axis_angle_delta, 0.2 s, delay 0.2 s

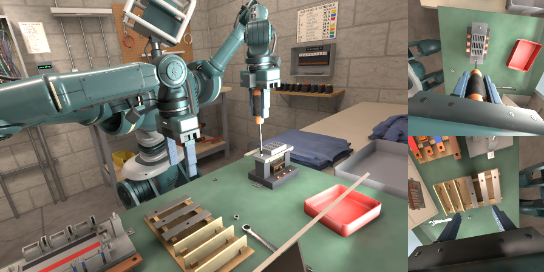R 308 -241 172, 0 0 -100, -95 32 0, 70. L 387 23 234, 0 0 -100, 90 -44 0, 33. Base. Camera 643 -582 401, -58 75 -33, 81 58 -10

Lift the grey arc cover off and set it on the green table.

right position: 0.1 0.0 0.0
left position: 0.0 0.0 1.2; rotation: -0.02 0.12 -0.99 2.1; gripper: 0.0
base: 0.0 0.0 0.0
